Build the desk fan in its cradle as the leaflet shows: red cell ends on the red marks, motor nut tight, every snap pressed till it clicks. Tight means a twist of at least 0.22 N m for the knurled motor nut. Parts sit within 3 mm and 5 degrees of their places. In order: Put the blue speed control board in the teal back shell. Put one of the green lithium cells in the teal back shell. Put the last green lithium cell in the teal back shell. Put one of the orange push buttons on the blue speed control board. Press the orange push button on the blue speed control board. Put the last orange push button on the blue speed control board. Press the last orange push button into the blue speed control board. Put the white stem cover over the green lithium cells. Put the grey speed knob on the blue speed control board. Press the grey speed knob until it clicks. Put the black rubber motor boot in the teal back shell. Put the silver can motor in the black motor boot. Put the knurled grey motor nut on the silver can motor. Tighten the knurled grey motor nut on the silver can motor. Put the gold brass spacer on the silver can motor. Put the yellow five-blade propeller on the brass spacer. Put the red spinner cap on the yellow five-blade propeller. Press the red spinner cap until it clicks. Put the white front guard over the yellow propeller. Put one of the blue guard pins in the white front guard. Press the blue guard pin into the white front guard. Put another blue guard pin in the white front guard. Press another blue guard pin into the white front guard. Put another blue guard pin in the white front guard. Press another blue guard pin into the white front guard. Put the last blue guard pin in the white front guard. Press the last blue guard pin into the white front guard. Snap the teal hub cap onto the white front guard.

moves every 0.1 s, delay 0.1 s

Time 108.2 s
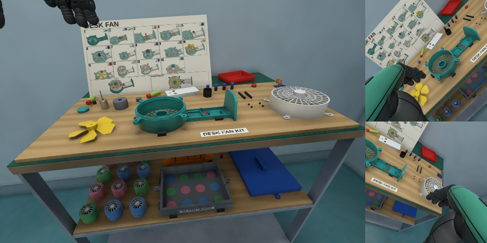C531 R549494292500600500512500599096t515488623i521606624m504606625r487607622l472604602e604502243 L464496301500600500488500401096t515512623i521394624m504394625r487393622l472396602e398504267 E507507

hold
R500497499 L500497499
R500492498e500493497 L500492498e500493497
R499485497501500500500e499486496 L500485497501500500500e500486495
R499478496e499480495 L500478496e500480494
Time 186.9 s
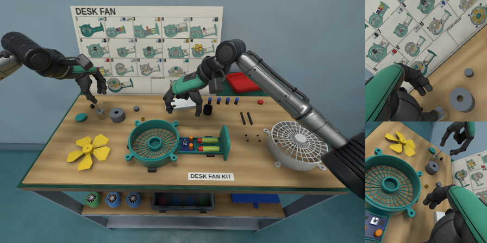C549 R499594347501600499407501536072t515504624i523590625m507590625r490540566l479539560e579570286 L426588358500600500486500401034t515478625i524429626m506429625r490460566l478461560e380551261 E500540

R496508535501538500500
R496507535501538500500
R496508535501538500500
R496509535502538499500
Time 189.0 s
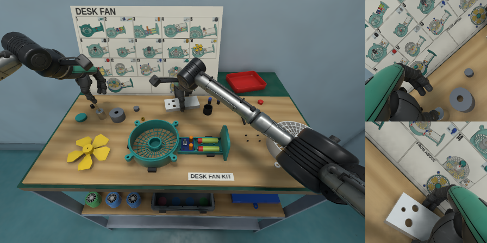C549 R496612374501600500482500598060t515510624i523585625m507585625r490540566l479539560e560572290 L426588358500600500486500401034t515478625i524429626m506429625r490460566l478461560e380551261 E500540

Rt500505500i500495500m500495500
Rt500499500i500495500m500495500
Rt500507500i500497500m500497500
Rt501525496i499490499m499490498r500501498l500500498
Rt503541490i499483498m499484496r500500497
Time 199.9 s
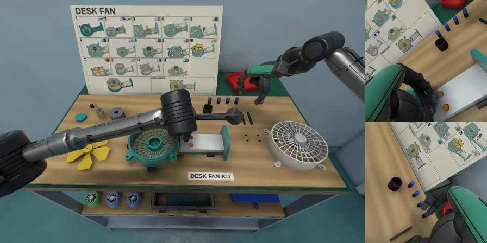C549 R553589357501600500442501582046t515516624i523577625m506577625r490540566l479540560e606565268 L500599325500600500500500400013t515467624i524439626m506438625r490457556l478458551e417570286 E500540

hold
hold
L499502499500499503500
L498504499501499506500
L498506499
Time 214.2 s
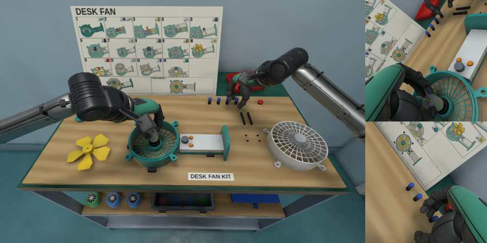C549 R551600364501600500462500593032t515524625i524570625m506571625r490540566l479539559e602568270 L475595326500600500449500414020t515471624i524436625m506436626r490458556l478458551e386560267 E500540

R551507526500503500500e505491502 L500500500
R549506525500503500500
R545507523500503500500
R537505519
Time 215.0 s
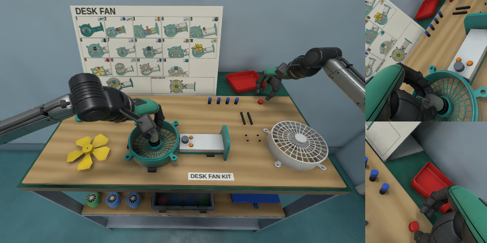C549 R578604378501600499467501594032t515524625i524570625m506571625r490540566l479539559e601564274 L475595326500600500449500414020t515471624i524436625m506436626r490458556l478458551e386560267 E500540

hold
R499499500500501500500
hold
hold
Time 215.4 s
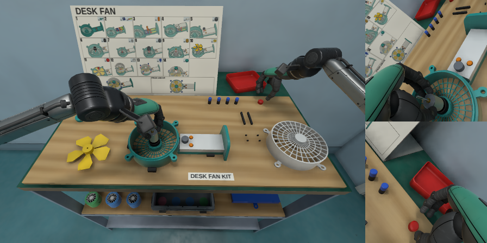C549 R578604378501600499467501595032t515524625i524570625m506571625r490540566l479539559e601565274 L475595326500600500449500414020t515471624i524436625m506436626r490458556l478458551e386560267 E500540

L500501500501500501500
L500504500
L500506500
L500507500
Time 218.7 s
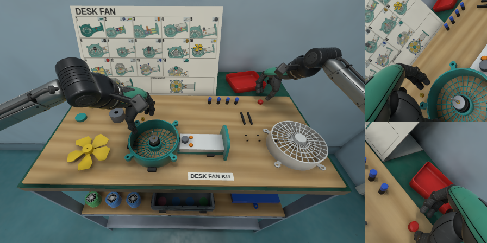C549 R578604378501600499467501595032t515524625i524570625m506571625r490540566l479539559e601565274 L463590336499600501469500405063t515492625i524414626m507415625r490460566l479461559e384556266 E500540

L456509536500477500500
L457511535500477500500
L459513533500478500500
L462514531501480500500
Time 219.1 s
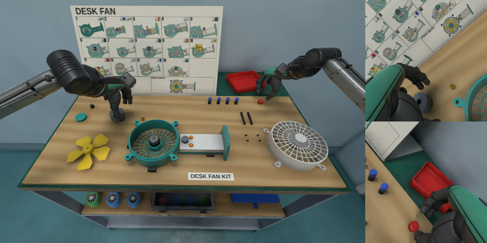C549 R578604378501600499467501595032t515524625i524570625m506571625r490540566l479539559e601565274 L443595351500600500504500400063t515492625i524414626m507415625r490460566l479460559e384557266 E500540

L470515524501484501500
L482514515501490501500
L492511507
L498505502501498500500
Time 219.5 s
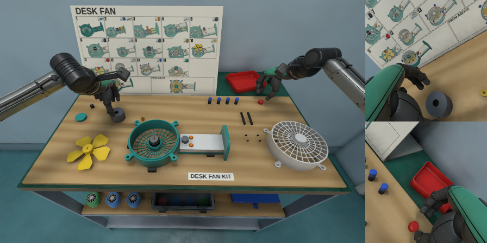C549 R578604378501600499467501595032t515524625i524570625m506571625r490540566l479539559e601565274 L436599357500600500516500401063t515492625i524414626m507415625r490460566l479460559e385558266 E500540

hold
hold
hold
L500506500
L500513500500501500500
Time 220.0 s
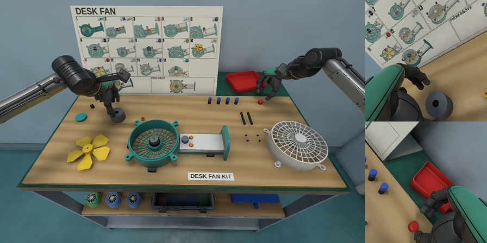C549 R578604378501600499467501595032t515524625i524570625m506571625r490540566l479539559e601565274 L436600357500600501517501402063t515492625i524414626m507415625r490460566l479460559e385559266 E500540

L500518500
L500518500t500499500i500502500m500503500
L500515499t500496500i500504500m500505500e500501499
L500509499i500504500m500505500
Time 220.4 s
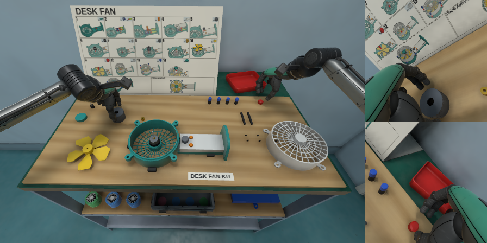C549 R578604378501600499467501595032t515524625i524570625m506571625r490540566l479539559e601565274 L436607357500600500517500401061t515492625i524415626m507416625r490460566l479460559e386561265 E500540

Lt500496500i500505500m500505500
Lt500497500i500505500m500505500
Lt500497500i500505500m500505500
Lt500497500i500505500m500505500
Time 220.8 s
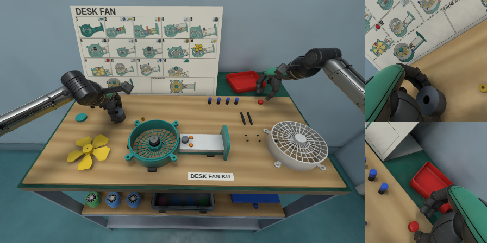C549 R578604378501600499467501595032t515524625i524570625m506571625r490540566l479539559e601565274 L436608357500600501517501401050t515487625i524421626m507423625r490460566l479460559e386560265 E500540

Lt500496500i500506500m500505500
Lt500501500i500506500m499500500
L500500500t500497499i500502499m500502499
L501496500t501489498i499503499m500504498r500500498l500500499
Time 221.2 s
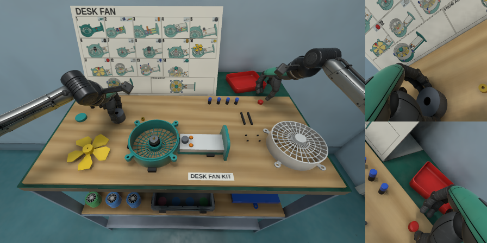C549 R578604378501600499467501595032t515524625i524570625m506571625r490540566l479539559e601565274 L436608357500600501517501401047t515488625i524426626m506425626r490460566l479460559e386560265 E500540

L502489499t501481497i499506499m500508498r500500497l500500497
L507479494t501482497i499508499
L515471486t501482498i499510499m500510498r500500497l501499498
L525468479i499510498r500500497l501499498
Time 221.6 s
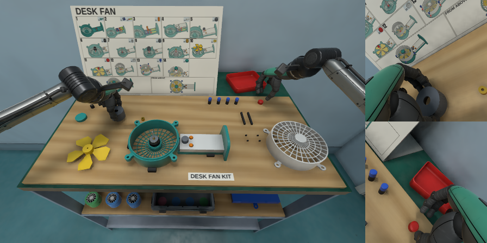C549 R578604378501600499467501595032t515524625i524570625m506571625r490540566l479539559e601565274 L438603355500600501517501401044t515485624i524425625m506426625r490460563l478460556e385559266 E500540

L533469474l501499498
L537473470r500500497l500500498
L539476469
L539480468t501481497r500499497l500500498e514500517
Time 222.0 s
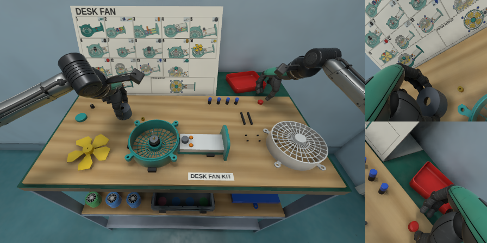C549 R578604378501600499467501595032t515524625i524570625m506571625r490540566l479539559e601565274 L451591345500600501517501401044t515486625i524427625m506427625r490460560l479459554e388559270 E500540

L540483467
L541489466
L541498466i499508499r500499498l500499498
L533513473
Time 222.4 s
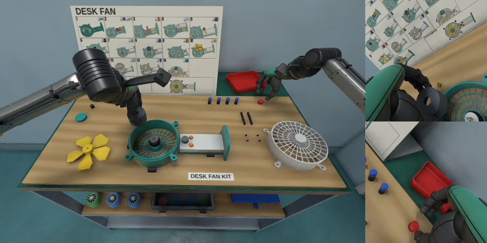C549 R578604378501600499467501595032t515524625i524570625m506571625r490540566l479539559e601565274 L467586331500600501517501401044t515486625i524427625m506427625r490459557l479459552e396561277 E500540

L520528484
L508533493r499498499
L502528498e499507495
L500517500
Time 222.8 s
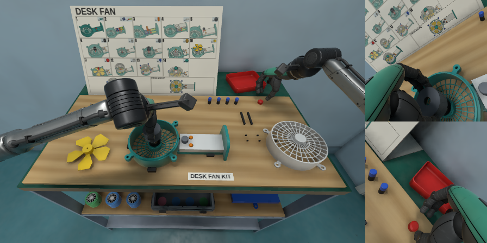C549 R578604378501600499467501595032t515524625i524570625m506571625r490540566l479539559e601565274 L475596326499600501517501401044t515486625i524426626m506427625r490457556l478458551e398566277 E500540

hold
hold
hold
hold
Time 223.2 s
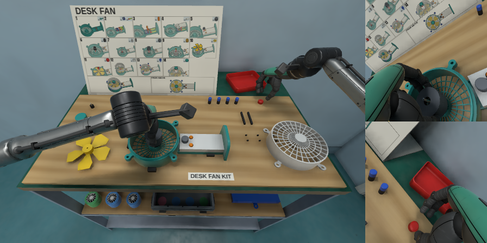C549 R578604378501600499467501595032t515524625i524570625m506571625r490540566l479539559e601564274 L475599326500600501517501401044t515486625i524426626m506427625r490457555l478458551e398566276 E500540

L499505500
L498509501501500500500
L499510501
L500508500
L500506500
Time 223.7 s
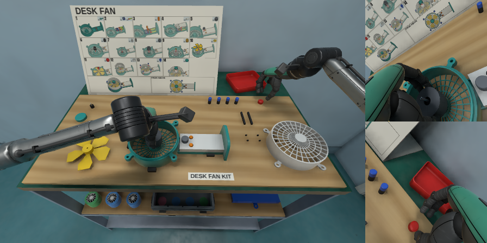C549 R578604378501600499467501595032t515524625i524570625m506571625r490540566l479539559e601565274 L474602326499600501517502401044t515486625i524426626m506427625r490457555l478458551e398567275 E500540

L500503500
hold
hold
L500500499500507500500
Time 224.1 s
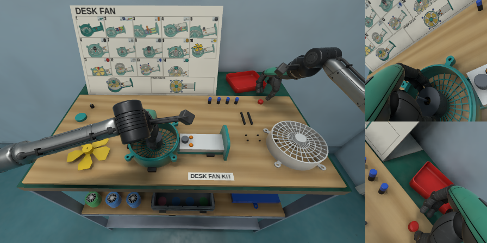C549 R578604378501600499467501595032t515524625i524570625m506571625r490540566l479539559e601565274 L474603326500600501517501401044t515485625i524426626m506427625r490457555l478458551e398568275 E500540

L500500499499516500500
L500500499499528500500
L501500499499538500500
L501500498500543500500
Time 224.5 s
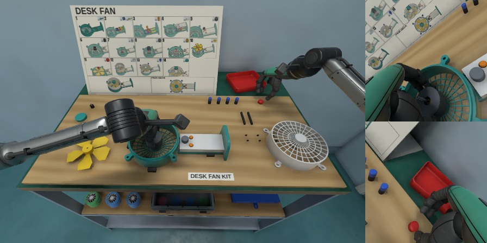C549 R578604378501600499467501595032t515524625i524570625m506571625r490540566l479539559e601565274 L474603326499600501489501401044t515485624i524426626m506427625r490457555l478458551e391564270 E500540

L500500498500544500500e479480485
L500500498500543499500
L500500498499543499500
L500500498499543499500
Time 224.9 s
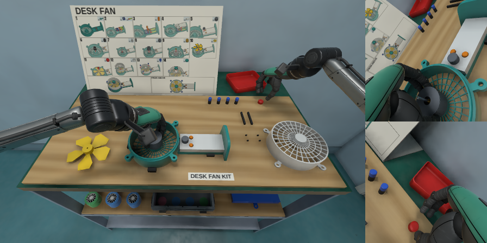C549 R578604378501600499467501595032t515524625i524570625m506571625r490540566l479539559e601565274 L475603326499600501435500424044t515485624i524426626m506426625r490457555l478458551e384557266 E500540

L499500499500544500500
L499500499500544500500
L499500499500544500500
L499501499499543500500
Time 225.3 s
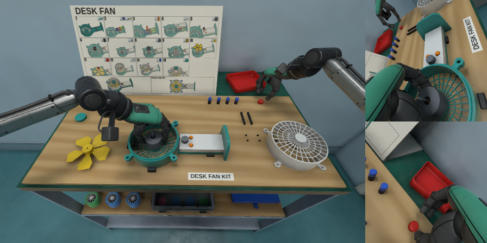C549 R578604378501600499467501595032t515524625i524570625m506571625r490540566l479539559e601565274 L475603326500600502403500475044t515484625i524425626m506426625r490457555l478458551e387557270 E500540

L499501499499544500500
L499500499499544501500
L499500499500544501500e527500526
L498501499500543501500
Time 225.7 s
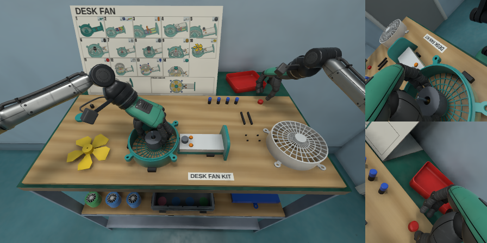C549 R578604378501600499467501595032t515524625i524570625m506571625r490540566l479539559e601565274 L475603326500600501406500535044t515485624i524425626m506426625r490457555l478458551e396558279 E500540

L498501499500542500500
L499500500500534501500
L499500500500524501500t502487499i499508499m500508498
L499500500500512501500t501496500i500503500m500503500
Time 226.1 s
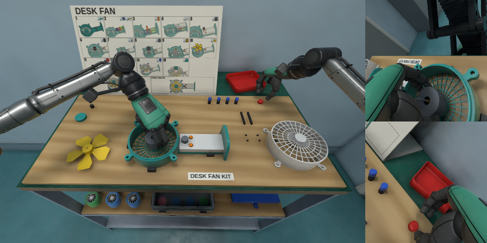C549 R578604378501600499467501595032t515524625i524570625m506571625r490540566l479539559e601564274 L475603325501600501436500577044t515484624i524425626m506426625r490457555l478458551e406558287 E500540

Lt500501500i500499500m500499500
L498501500500499501500t500501500i500499500m500499500
L499501500500496501500t500502500i500498500m500498500
L499500500500490500500t500502500i500498500m500498500
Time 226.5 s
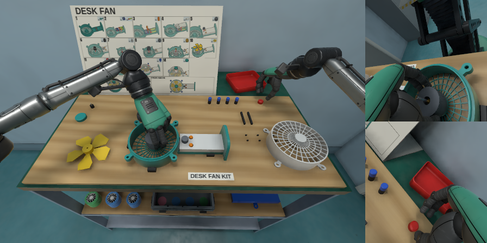C549 R578604378501600499467501595032t515524625i524570625m506571625r490540566l479539559e601564274 L475603325501600501441500581048t515486625i524423626m506424626r490457555l478458551e407558287 E500540

L500500500500483500500t500505500i500493500m500494500r500501501l500501501
L500500500501472500500t500502499i500494499m500493499r500501502e478499485
L501500500501463500500i500497499m500495499r500502506l500501504
L500499500500459499500t500499500m500499500r500501504
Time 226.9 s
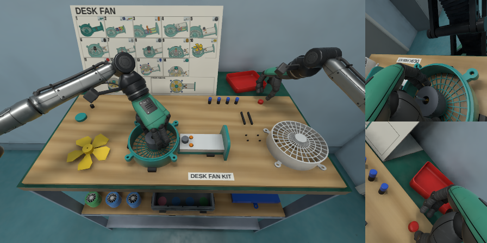C549 R578604378501600499467501595032t515524625i524570625m506571625r490540566l479539559e601564274 L475604325500600501420499560057t515490624i524417625m506417625r490458557l478459552e399558282 E500540

L500499499500458499500m500501500r500501507l501501506
L500499500500458499500
L501499500501458499500r500501504l501501504e475493477
L501499500501458499500r500500502
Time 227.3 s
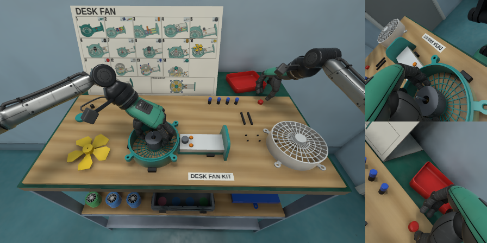C549 R578604378501600499467501595032t515524625i524570625m506571625r490540566l479539559e601565274 L475604326499600501400499506056t515489624i524418625m506417625r490459565l478461558e389557272 E500540

L500499499500458499500
L500499499500458499500
L500499499500458500500
L501499499500458500500
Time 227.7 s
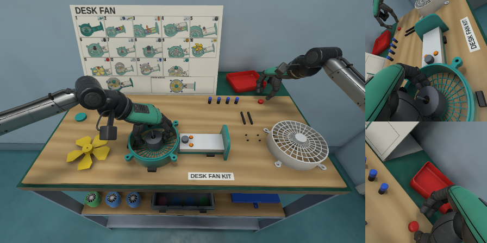C549 R578604378501600499467501595032t515524625i524570625m506571625r490540566l479539559e601564274 L475603326500600501414500450056t515489625i524418625m506417625r490460566l479461559e384555266 E500540

L501500500500457500500
L501500500501457500500
L500499500501458500500
L500499500500458500500e520515516
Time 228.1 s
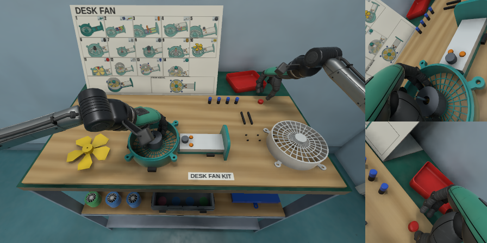C549 R578604378501600499467501595032t515524625i524570625m506571625r490540566l479539559e601564274 L475603326500600501456501410056t515489625i524418625m506417625r490460566l479461559e387560268 E500540

L500500500500457500500
L500500500500457501500
L500501500499459501500
L500500500499467501500e530513518
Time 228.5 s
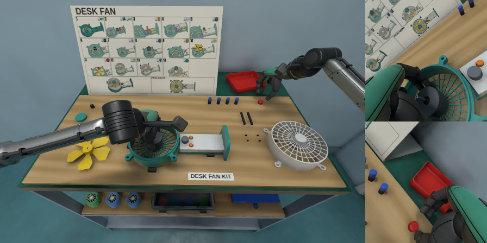C549 R578604378501600499467501595032t515524625i524570625m506571625r490540566l479539559e601565274 L475603326501600501514501401056t515489625i524418625m506417625r490460566l479461559e398567275 E500540

L500500499499476501500t500498500i500503500m500503500
Lt500495500i500505500m500505500
Li500505500m500505500
L500501500500501501500t500496500i500505500m500505500
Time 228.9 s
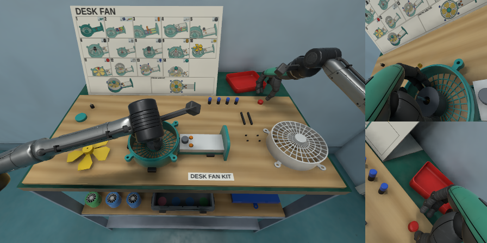C549 R578604378501600499467501595032t515524625i524570625m506571625r490540566l479539559e601565274 L475603325500600501541500409050t515486625i524421625m506421625r490460566l479461559e404570279 E500540

L500500500500503501500t500496500i500505500m500505500
L500500500500509500500t500501500m500499500
L500500499500517500500t501494499i499501500m500502499
L500500499500528500500t501487498i499504499m500505498r500500497l500500498
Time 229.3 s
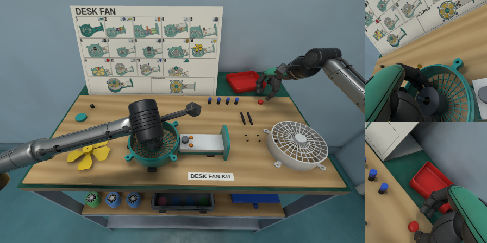C549 R578604378501600499467501595032t515524625i524570625m506571625r490540566l479539559e601565274 L475604326500600501533501406047t515486625i524425625m506423625r490460566l479461559e401568277 E500540

L500500499500536500500t501481497i499507499m500508498l501500497
L500500500500541500500t500483497r500500497e468480481
L500500500500542500500t500483497i499509499m500509498r500500497l501499497
L500500500500543500500
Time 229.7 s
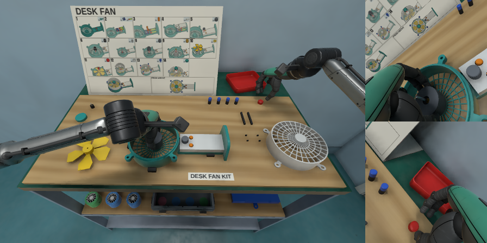C549 R578604378501600499467501595032t515524625i524570625m506571625r490540566l479539559e601565274 L475603326499600501484501401044t516483624i524424625m506424625r490460563l479461557e390561270 E500540

L500500500500543499500r500500497l500500498
L500500500500542499500t500483497r500499497l500500498
L499500500500542499500
L500501500499542500500r500499497l500499498
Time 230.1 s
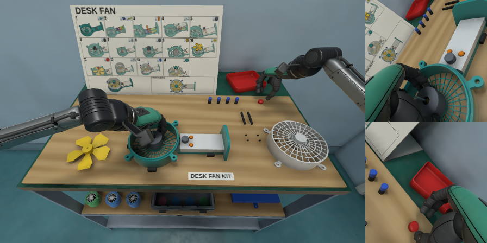C549 R578604378501600499467501595032t515524625i524570625m506571625r490540566l479539559e601564274 L475603326499600501431500427044t515483624i523425625m506424625r490459559l479460554e384556266 E500540

L500501500499542500500
L500500500500542500500
L500500500500543499500t499483497i500508499r500499499l500499499
L500501500499543500500
